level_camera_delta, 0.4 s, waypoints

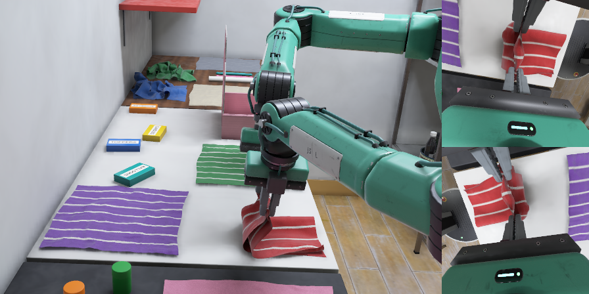R 107 473 947, -7 97 -25, -100 -7 3, 2. L 112 474 857, -6 97 25, 100 6 -1, 7. Base. Camera 570, 2 38 93, 100 -4 0

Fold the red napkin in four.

R542515499500501511498 L543515500500499510498 B500500500
